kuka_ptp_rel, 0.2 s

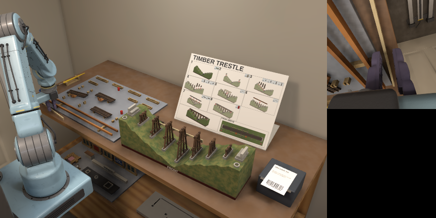R joints -63 30 -17 120 7 37 121, 338 329 32, 1 1 -100, -99 10 0, 16. Torso joints 512. Base. Camera -320 -878 851, 64 53 -55, 63 -78 -2

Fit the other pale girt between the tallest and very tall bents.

PTP_REL {A1 0.08, A2 0.67, A3 0.34, A4 0.22, A5 0.74, A6 -1.07, A7 0.08}
